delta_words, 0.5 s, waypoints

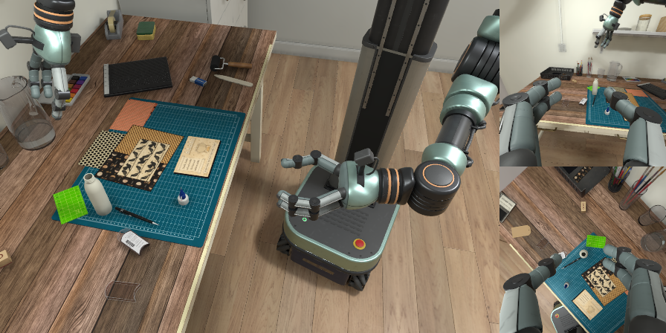R -382 467 582, -31 92 -25, -63 0 78, 61, tips 0 -40 145, 12 38 147, -12 38 147. L 67 512 420, -99 7 12, 12 0 99, 64, tips 0 41 146, 12 -40 147, -12 -40 147. Camera 833, 0 75 66, 100 0 0

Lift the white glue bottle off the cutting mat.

R right 1 down 127 away 1 open 1t500500500i500500500m500500500 L down 127 open 1t500500500i500499500m500499500
